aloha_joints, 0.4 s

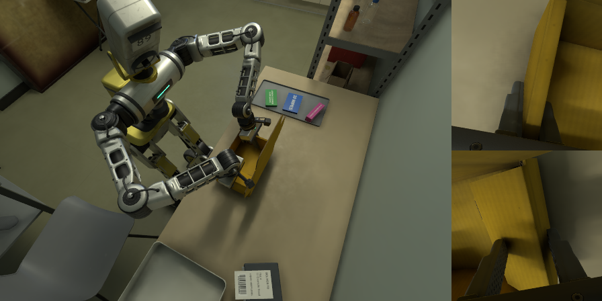R joints 89 35 -90 94 94 -81 58, 469 -107 72, 0 17 -99, 0 -99 -17, 45. L joints 107 28 -124 111 68 -58 92, 474 108 23, 41 1 -91, 1 -100 0, 9. Torso joints 332. Base. Camera 654 -424 908, -28 42 -86, 87 49 -5
[1.864, 0.490, -2.171, 1.935, 1.181, -1.018, 1.604, 0.08, 1.546, 0.618, -1.564, 1.645, 1.643, -1.419, 1.017, 0.41, 0.332, 0.000, 0.000, 0.000]

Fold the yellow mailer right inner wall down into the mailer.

[1.861, 0.485, -2.174, 1.939, 1.155, -1.019, 1.623, 0.00, 1.553, 0.595, -1.676, 1.773, 1.358, -1.393, 1.203, 0.19, 0.331, 0.000, 0.000, 0.000]
